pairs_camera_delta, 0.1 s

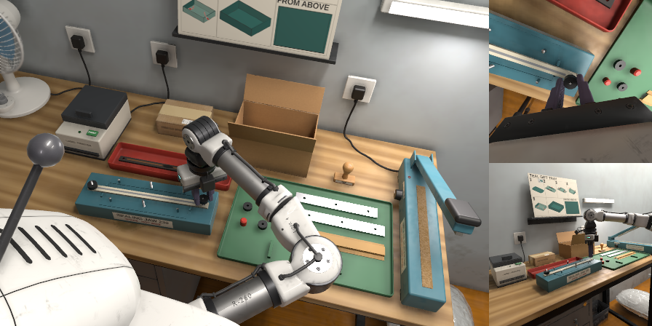R -106 89 1069, -5 68 73, 91 -28 32, 25. Base. Camera 945, 5 -67 -74

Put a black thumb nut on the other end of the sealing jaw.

position x=+0 y=+4 z=+4 grip=-9 | base forward=+0 left=+0 turn_left=+0.0
